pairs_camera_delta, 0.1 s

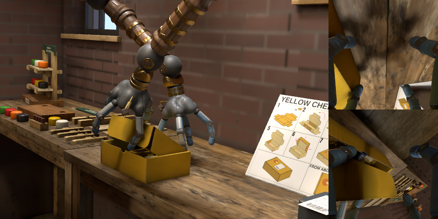R -146 57 1506, -38 74 56, -50 -67 55, 151, tips 0 -85 179, 85 0 179, 0 85 179, -88 2 179. L 81 126 1629, 21 98 4, 16 -8 98, 151, tips 0 85 179, 85 -1 178, 1 -86 179, -84 0 179. Base. Camera 452, 4 -99 -16

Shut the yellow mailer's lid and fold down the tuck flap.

R: position x=-5 y=+9 z=+12 rotation rx=-8.0 ry=+0.9 rz=-5.5 grip=-1 thumb thumb_x=+0 thumb_y=+1 thumb_z=+0 index index_x=+0 index_y=+0 index_z=+0 middle middle_x=+0 middle_y=+0 middle_z=+0 ring ring_x=+4 ring_y=-3 ring_z=+0 | L: position x=-1 y=+0 z=+0 rotation rx=+0.1 ry=+0.0 rz=-0.1 grip=+3 thumb thumb_x=+0 thumb_y=+0 thumb_z=+0 index index_x=+1 index_y=-1 index_z=+0 middle middle_x=+1 middle_y=-3 middle_z=-1 ring ring_x=+0 ring_y=+0 ring_z=+0 | base forward=+0 left=+0 turn_left=+0.0
